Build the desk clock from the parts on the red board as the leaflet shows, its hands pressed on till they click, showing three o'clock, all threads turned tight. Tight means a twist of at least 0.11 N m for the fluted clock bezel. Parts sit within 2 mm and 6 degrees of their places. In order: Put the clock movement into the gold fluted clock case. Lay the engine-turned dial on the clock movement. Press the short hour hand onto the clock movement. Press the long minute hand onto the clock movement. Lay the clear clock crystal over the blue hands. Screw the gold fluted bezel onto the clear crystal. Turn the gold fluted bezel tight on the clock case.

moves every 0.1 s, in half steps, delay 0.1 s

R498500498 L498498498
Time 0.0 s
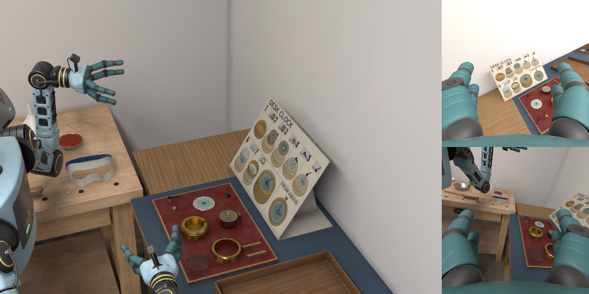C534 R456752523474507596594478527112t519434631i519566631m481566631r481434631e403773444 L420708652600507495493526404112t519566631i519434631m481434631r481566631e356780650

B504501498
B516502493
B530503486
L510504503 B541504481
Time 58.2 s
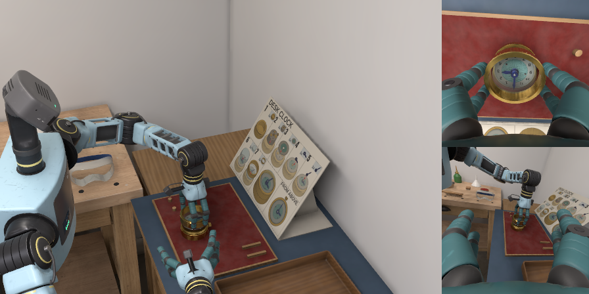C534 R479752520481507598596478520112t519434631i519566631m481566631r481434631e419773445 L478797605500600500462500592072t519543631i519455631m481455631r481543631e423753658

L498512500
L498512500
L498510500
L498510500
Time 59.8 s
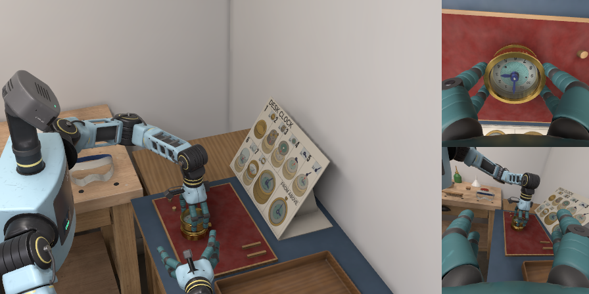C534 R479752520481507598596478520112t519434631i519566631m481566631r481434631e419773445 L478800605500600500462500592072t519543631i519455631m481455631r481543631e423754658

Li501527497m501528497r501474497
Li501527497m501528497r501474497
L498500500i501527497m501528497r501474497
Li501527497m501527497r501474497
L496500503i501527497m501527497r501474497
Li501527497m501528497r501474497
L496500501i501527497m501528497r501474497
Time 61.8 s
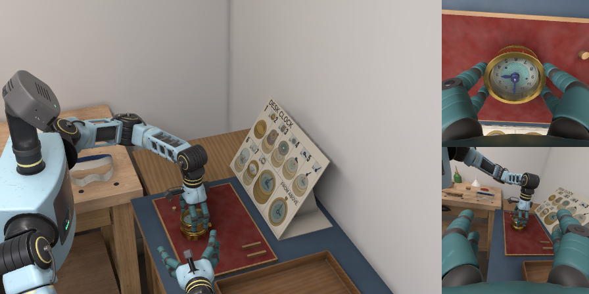C534 R479752520481507598596478520112t519434631i519566631m481566631r481434631e419773445 L478800605501600499462501592072t519543631i519455631m481455631r481543631e422754659

L498498500i501527497m501527497r501474497
L498496500i501527497m501527497r501474497
L498492500i501527497m501527497r501474497
Li501527497m501527497r501474497
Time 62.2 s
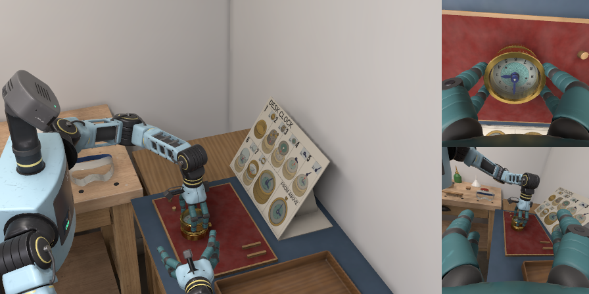C534 R479752520481507598596478520112t519434631i519566631m481566631r481434631e419773445 L478800605500600499462501592072t519543631i519455631m481455631r481543631e423754659

L498494498i501527497m501527497r501474497
L498496498i501527497m501527497r501474497
Li501527497m501527497r501474497
Li501527497m501527497r501474497
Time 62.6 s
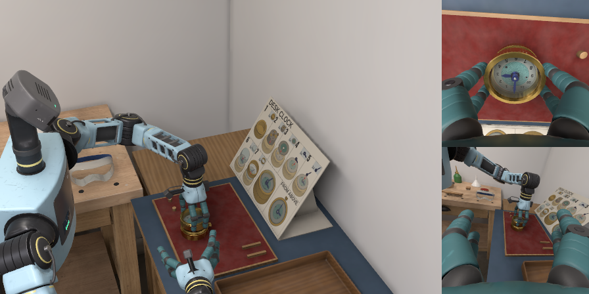C534 R479752520481507598596478520112t519434631i519566631m481566631r481434631e419773445 L478799605500600499462501592072t519543631i519455631m481455631r481543631e423754658

Li501527497m501527497r501474497
Li501527497m501527497r501474497
Li501527497m501527497r501474497
L498500500i501527497m501527497r501474497
L498504500i501527497m501527497r501474497
L498506500i501527497m501527497r501474497
L498506500i501527497m501527497r501474497
L498504500i501527497m501527497r501474497
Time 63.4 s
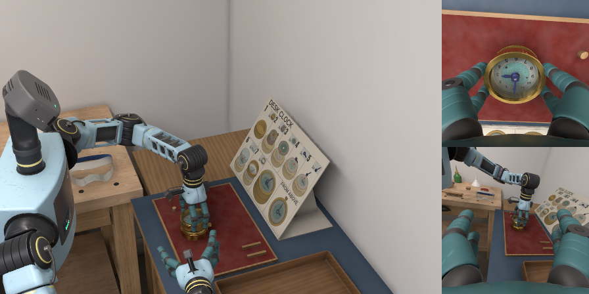C534 R479752520481507598596478520112t519434631i519566631m481566631r481434631e419773445 L478800605500600500462501592072t519543631i519455631m481455631r481543631e423754658

L498502502i501527497m501527497r501474497
L498504502i501527497m501527497r501474497
L498506502i501527497m501527497r501474497
L496508501i501527497m501527497r501474497
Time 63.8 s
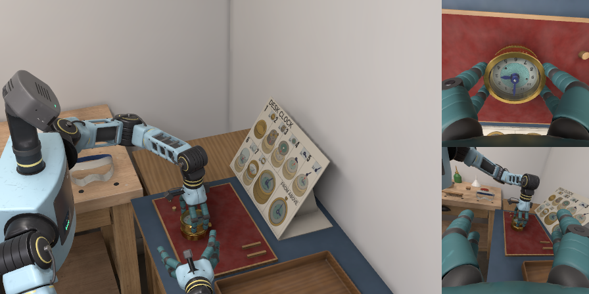C534 R479752520481507598596478520112t519434631i519566631m481566631r481434631e419773445 L478801605500600499462501592072t519543631i519455631m481455631r481543631e422754658

L496508501i501527497m501527497r501474497
L496508501i501527497m501527497r501474497
L498504500i501527497m501527497r501474497
Li501527497m501527497r501475497
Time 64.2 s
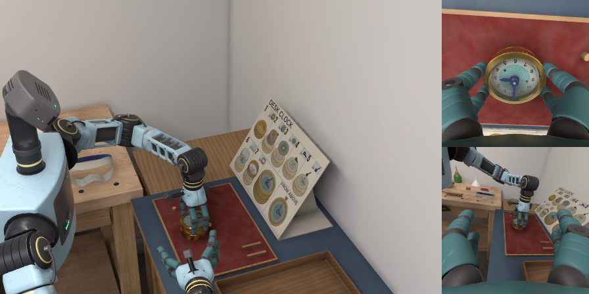C534 R479752520481507598596478520112t519434631i519566631m481566631r481434631e419773445 L478803605500600500462500592072t519543631i519455631m481455631r481543631e422755658

Li501527497m501528497r501474497
Li501527497m501528497r501474497
Li501527497m501528497r501474497
L498500500500518500500i501527497m501528497r501475497
L498500500500562500500i501527497m501528497r501474497
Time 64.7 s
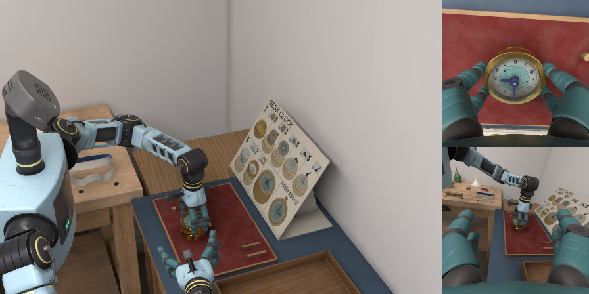C534 R479752520481507598596478520112t519434631i519566631m481566631r481434631e419773445 L478803605500600500462500593072t519543631i519455631m481455631r481543631e422755658

L500500500498608500500i501527497m501527497r501474497
L500500500498636500500i501527497m501528497r501474497
L500500500498648500500i501527497m501528497r501475497
L500500500498650500500i501527497m501528497r501475497
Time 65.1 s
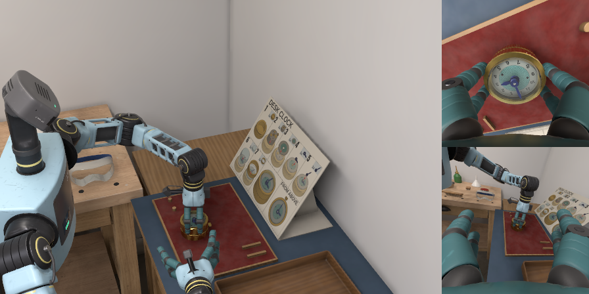C534 R479752520481507598596478520112t519434631i519566631m481566631r481434631e419773445 L478803605500600500520500598072t519543631i519455631m481455631r481543631e423753659

L500500500498652500500i501527497m501528497r501474497
L500500500500650500500i501527497m501528497r501475497
L500500498500650500500i501527497m501528497r501475497
L498500498498650500500i501527497m501528497r501475496
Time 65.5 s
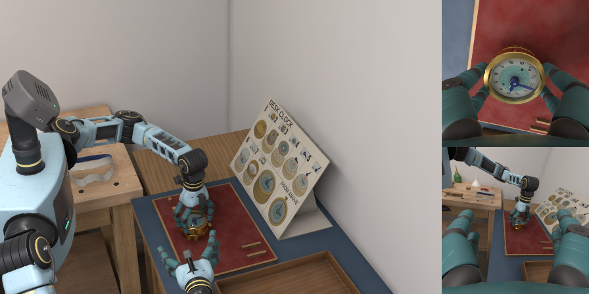C534 R478752520481507598596478520112t519434631i519566631m481566631r481434631e419773445 L478803605501600500589499546072t519543631i519455631m481455631r481543631e424751659

L498500500498652502500i501527497m501528497r501475497
L498500500500652502500i501527497m501528497r501475497
L498498498500650500500i501527497m501528497r501475497
L498498498500650500500i501527497m501528497r501475497
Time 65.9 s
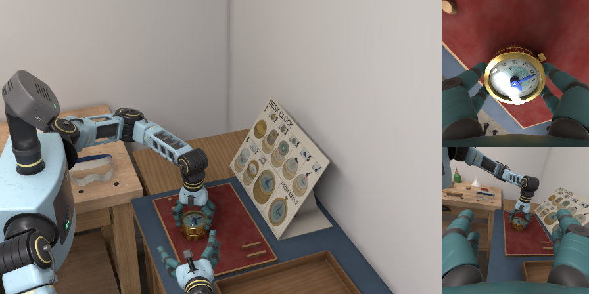C534 R479752520481507598596478520112t519434631i519566631m481566631r481434631e419773445 L478803605500600500592500461072t518543631i519455631m481455631r481543631e424749660

L498498500500650500500i501527497m501528497r501475497
L498498500500652500500i501527497m501528497r501475497e506482501
L498498500500652500500i501527497m501528497r501475497
L498498500500650500500i501527497m501528497r501475497
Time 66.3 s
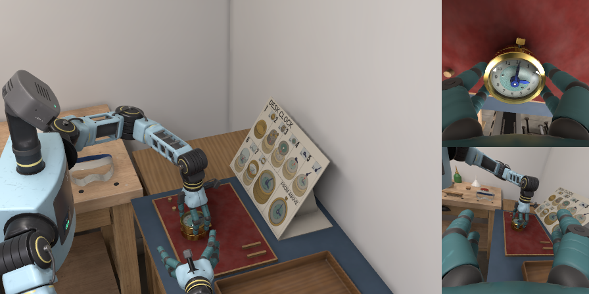C534 R479752520481507598596478520112t519434631i519566631m481566631r481434631e419773445 L478803605500600500529500404072t518543631i519455631m481455631r481543631e424747660

L498498500500650500500i501527497m501528497r501475497
L498498500500650500500i501527497m501528497r501475497
L498498500500652500500i501527497m501528497r501475497
L498498500500652500500i501527497m501528497r501475497
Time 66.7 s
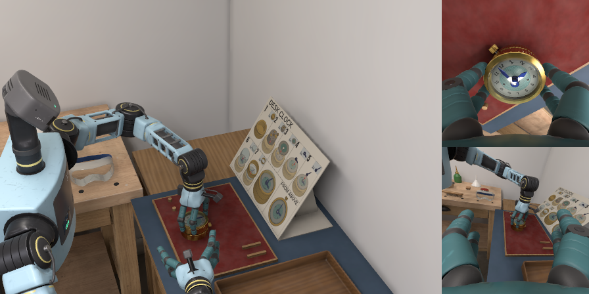C534 R479752520481507598596478520112t519434631i519566631m481566631r481434631e419773445 L477803605500600500445500417072t518543631i519455631m481455631r481543631e425745660

L498498500500650500500i501527497m501528497r501475497
L498498500498650500500i501527497m501528497r501475497
L498498502498650500500i501527497m501528497r501475497
L498498502498652500500i501527497m501528497r501475497
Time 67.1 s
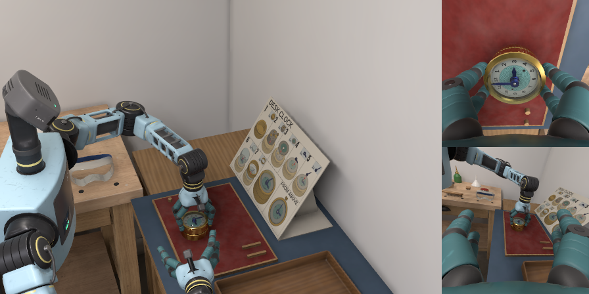C534 R479752520481507598596478520112t519434631i519566631m481566631r481434631e419773445 L477803605500600500401500490072t518543631i519455631m481455631r481543631e425744661

L498498500500632500500i501527497m501528497r501475497
L498498500500588500500i501527497m501528497r501475497
Li501527497m501528497r501475497
Li501527497m501528497r501475497
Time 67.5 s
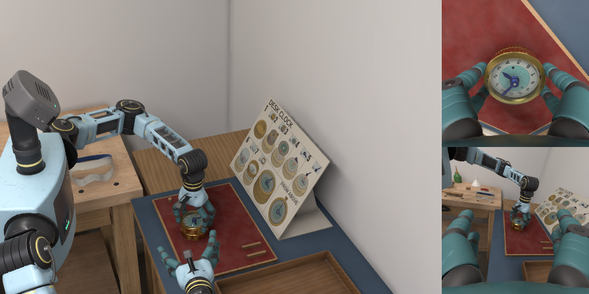C534 R479752520481507598596478520112t519434631i519566631m481566631r481434631e419773445 L478803605500600501417500555072t518543631i519455631m481455631r481543631e425743661

Li501527497m501528497r501475497
Li501527497m501528497r501475497
Li501527497m501528497r501475497
Li501527497m501528497r501475497
Li501527497m501528497r501475497
L498498498i501527497m501528497r501475497
Li501527497m501528497r501475497
Li501527497m501528497r501475497
L498498498498500500500i501527497m501528497r501475497
Li501527497m501528497r501475497
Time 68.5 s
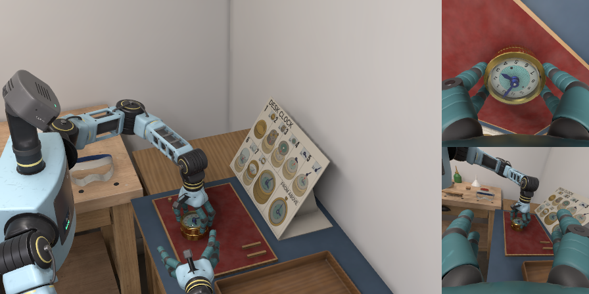C534 R479752520481507598596478520112t519434631i519566631m481566631r481434631e419773445 L478803605500600500418500557072t518543631i519455631m481455631r481543631e425743661

Li501527497m501528497r501475497
L498498498500500500500t500485499i501523498m501524498r501478498
Lt500494500i501510500m501510500r501491500
L498496498t500501500i500499500m500499500r500501500
Lt500503500i500497500m500497500r500503500
Lt500504500i500495500m500495500r500504500
Lt500507500i500493500m500493500r500507500
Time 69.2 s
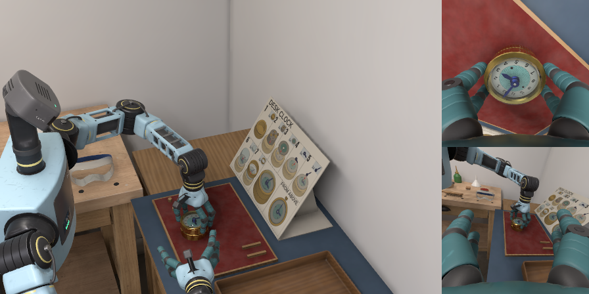C534 R479752520481507598596478520112t519434631i519566631m481566631r481434631e419773445 L478803605500600500418500558077t519546631i519453631m481453631r481546631e425743661

L498500500500496500500i500496500m500495500
L498502500500460500500t500503500i500499500m500498500r500504500
L498502500500414500500r500501500
L498500500500374500500m500501500
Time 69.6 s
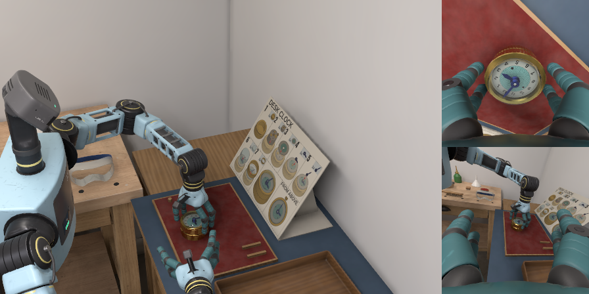C534 R479752520481507598596478520112t519434631i519566631m481566631r481434631e419773445 L478803605500600500412500548087t519552631i519449631m481448631r481551631e425744661

L498498500502356500500e502502498
L498498498502350500500
L498498498502348500500
L498500498500348500500
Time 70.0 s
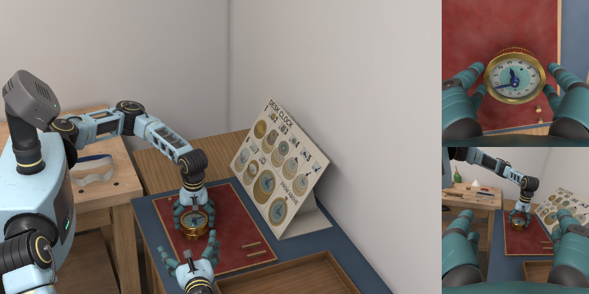C534 R479752520481507598596478520112t519434631i519566631m481566631r481434631e419773445 L477803605500600500405500469086t519551631i519449631m481449631r481551631e425745660

L498500500500348500500
L498500500502348500500
L498500500502348500500
L498498498502348500500
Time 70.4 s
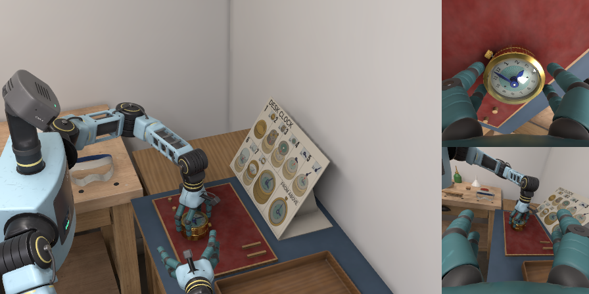C534 R479752520481507598596478520112t519434631i519566631m481566631r481434631e419773445 L478803605499600500464500407086t519551631i519449631m481449631r481551631e425746660

L498498498502350500500
L500498500502350500500
L500500500502348500500
L500500502502348500500
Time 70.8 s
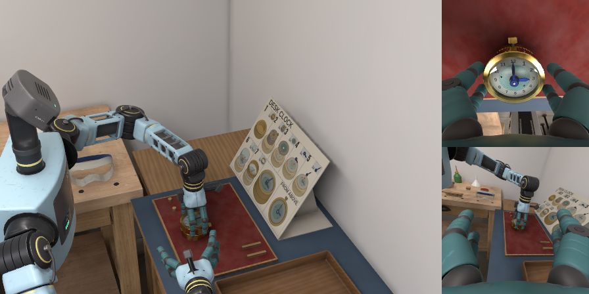C534 R479752520481507598596478520112t519434631i519566631m481566631r481434631e419773445 L478803604499600500549500413086t519551631i519449631m481449631r481551631e424749659

L498500500502348500500e500508498
L498500500502348500500
L498498500502348500500
L498498502500348500500
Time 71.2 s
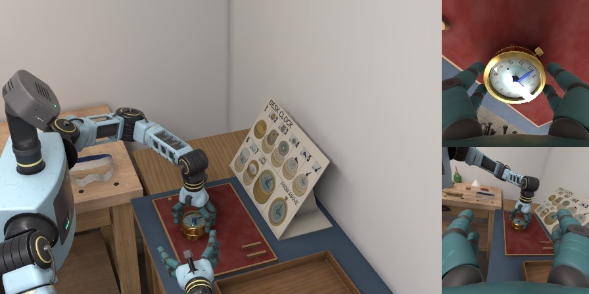C534 R479752520481507598596478520112t519434631i519566631m481566631r481434631e419773445 L478803604500600500599500483086t519551631i519449631m481449631r481551631e424750659

L498500502500350500500
L498500502502350500500
L498500500502350500500
L496498501502348500500
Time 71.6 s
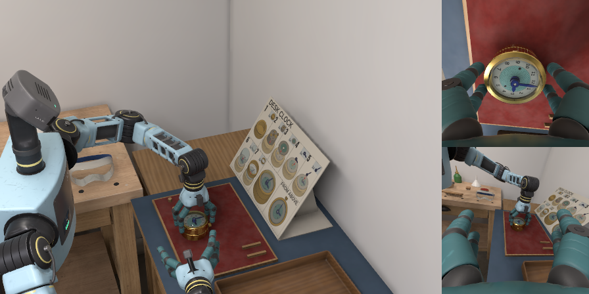C534 R479752520481507598596478520112t519434631i519566631m481566631r481434631e419773445 L478803605500600500576500565086t519551631i519449631m481449631r481551631e423752659

L496498501500348500500
L496500501500348500500e497510496
L498500500500352500500
L498500500500388500500
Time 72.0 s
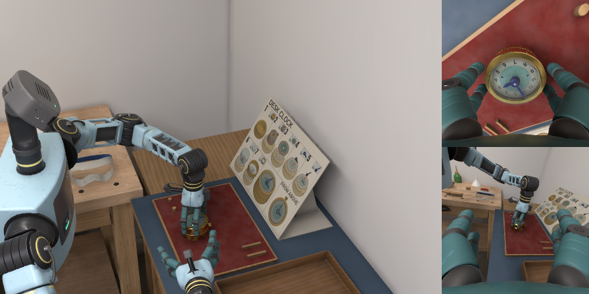C534 R479752520481507598596478520112t519434631i519566631m481566631r481434631e419773445 L478803605500600500498500600086t519551631i519449631m481449631r481551631e423754658

L498498500500436500500
hold
hold
hold
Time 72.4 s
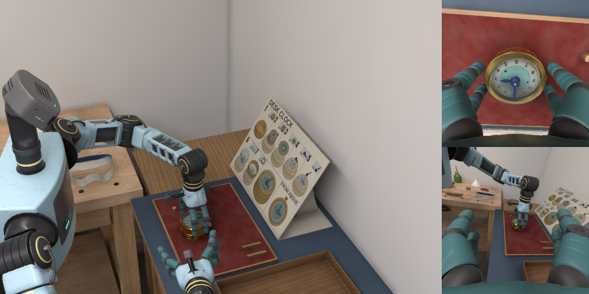C534 R479752520481507598596478520112t519434631i519566631m481566631r481434631e419773445 L478803605500600500460500592086t519551631i519449631m481449631r481551631e423755658

hold
Lt500490500i500509500m500510500r500491500
L498498500t500487500i500511500m500512500r500488500
Lt500488500i500511500m500512500r500489500
Lt500498500i500502500m500504500r500498500
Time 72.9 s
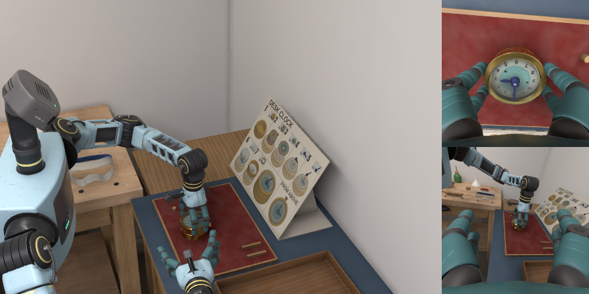C534 R479752520481507598596478520112t519434631i519566631m481566631r481434631e419773445 L478803605500600500460500592074t519545631i519455631m481454631r481545631e423755658

Lt500491500i500513500m500515500r500488500
L498500500500508500500t500484499i500523498m500525498r500478498
L498500500500548500500t500482499i500526498m500528498r500475498
L498500500500596500500m500527497
L500500500500632500500
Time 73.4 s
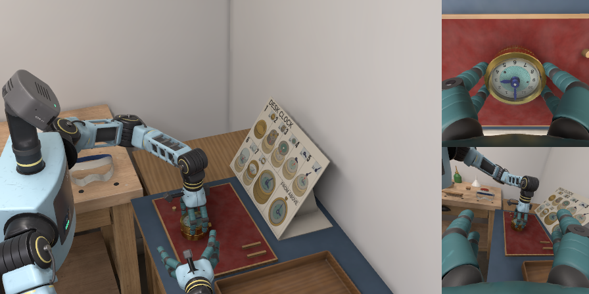C534 R479752520481507598596478520112t519434631i519566631m481566631r481434631e419773445 L478803605500600500482500598071t519544631i519456631m481455631r481544631e423754658

L500500500500646500500
L500500500500650500500
L500500500498650500500
L500500498498652500500
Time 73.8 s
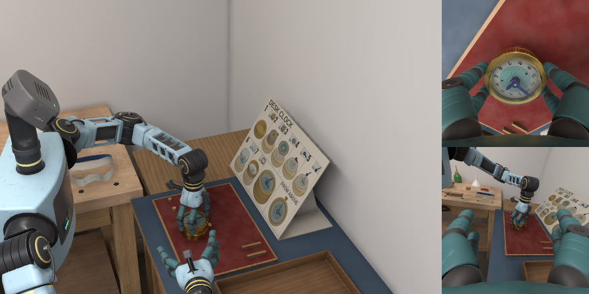C534 R478752520481507598596478520112t519434631i519566631m481566631r481434631e419773445 L478803605500600500563500578071t519544631i519456632m481455631r481544631e423752659

L500500498498652498500
L500500498498652498500
L500500498498652500500
L499500496500650500500
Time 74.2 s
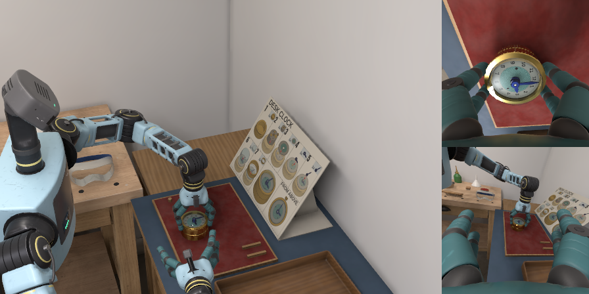C534 R478752520481507598596478520112t519434631i519566631m481566631r481434631e419773445 L478803605500600500600500500071t519544631i519456632m481455631r481544631e424750659

L497500496500650500500
L497500496498650500500
L497500496498652500500
L497500496498652500500
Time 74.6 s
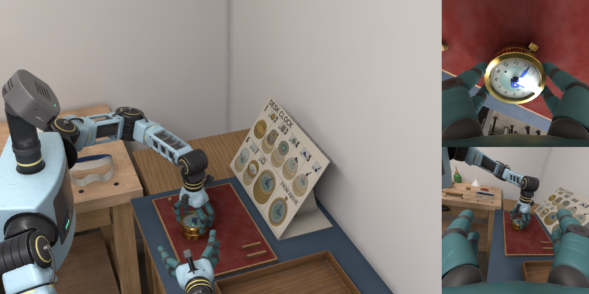C534 R479752520481507598596478520112t519434631i519566631m481566631r481434631e419773445 L478803605500600500572500431071t519543631i519456632m481455631r481544631e424749659

L496500497498652500500
L496500497498652500500e504482503
L496500499498652500500
L496500499498652500500
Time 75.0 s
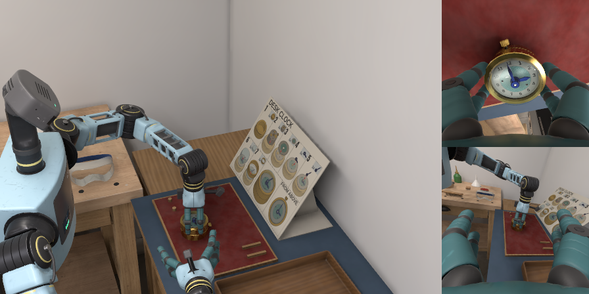C534 R479752520481507598596478520112t519434631i519566631m481566631r481434631e419773445 L478803605500600500481500402071t519543631i519456632m481455631r481544631e425746660

L496500499498652500500
L496500499498652500500
L496500499498650500500
L496500501498650500500
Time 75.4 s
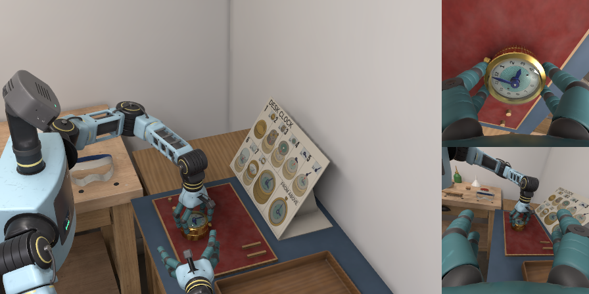C534 R479752520481507598596478520112t519434631i519566631m481566631r481434631e419773445 L478803605500600500418500443071t519543631i519456632m481455631r481544631e425745660

L496500501500650500500
L498500500500652500500
L498500500500644500500
L498500500500602502500
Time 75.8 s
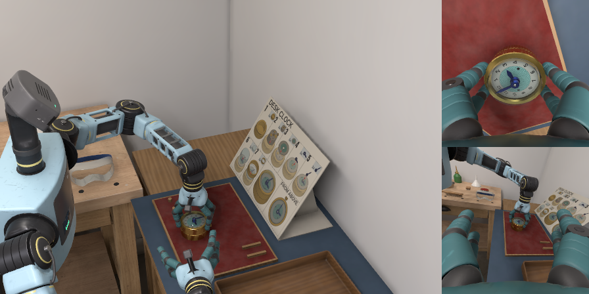C534 R479752520481507598596478520112t519434631i519566631m481566631r481434631e419773445 L478803605501600500407500537071t519543631i519456632m481455631r481544631e425744661

L498498500500556502500
hold
L498498500500504500500
hold
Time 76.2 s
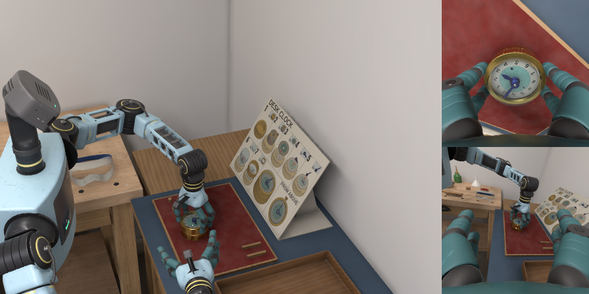C534 R479752520481507598596478520112t519434631i519566631m481566631r481434631e419773445 L478803605500600500419500558071t519543631i519456632m481455631r481544631e425743661

Lt499484499i501525497m501527497r501476498
Lt499492500i501513500m501514500r501488500
Lt501500500i500500501m500501500r500501500
Lt500502500i500498500m500498500r500502500
Lt500504500i500496500m500496500r500504500
Lt499507500i500494500m500494500r500506500
Lt499507500i500493499m500494500r500506500
L498500500500478500500t499504500i500497499m500497500r500503500
